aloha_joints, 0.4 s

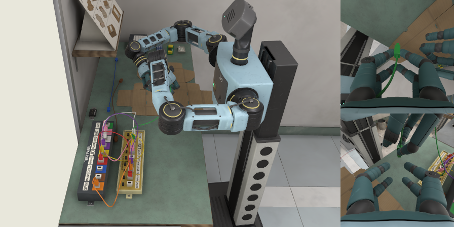R joints 68 69 -72 105 140 -89 -5, 347 -175 193, -49 70 -52, 79 61 7, 27, tips 19 -22 131, 19 21 131, -19 19 130, -19 -19 130. L joints 89 6 -79 98 107 -83 -143, 301 -127 216, -30 -28 -91, 58 -81 6, 5, tips 19 10 130, 19 -11 130, -19 -5 128, -19 4 128. Torso joints 688. Base. Camera 503 1174 1173, -12 -76 -64, -99 13 4
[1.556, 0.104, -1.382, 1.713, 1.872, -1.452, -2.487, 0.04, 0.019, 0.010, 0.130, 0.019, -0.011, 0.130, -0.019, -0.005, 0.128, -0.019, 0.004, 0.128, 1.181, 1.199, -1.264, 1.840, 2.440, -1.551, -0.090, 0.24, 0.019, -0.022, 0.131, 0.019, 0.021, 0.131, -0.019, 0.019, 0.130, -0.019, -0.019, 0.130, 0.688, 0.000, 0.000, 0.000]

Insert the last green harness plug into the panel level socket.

[1.677, 0.090, -1.474, 1.564, 1.799, -1.450, -1.993, 0.00, 0.019, -0.019, 0.110, 0.019, 0.032, 0.094, -0.019, 0.032, 0.096, -0.019, -0.032, 0.096, 1.305, 1.217, -1.204, 1.889, 2.074, -1.637, -0.306, 0.25, 0.019, -0.022, 0.131, 0.019, 0.022, 0.131, -0.019, 0.021, 0.131, -0.019, -0.021, 0.131, 0.689, 0.000, 0.000, 0.000]
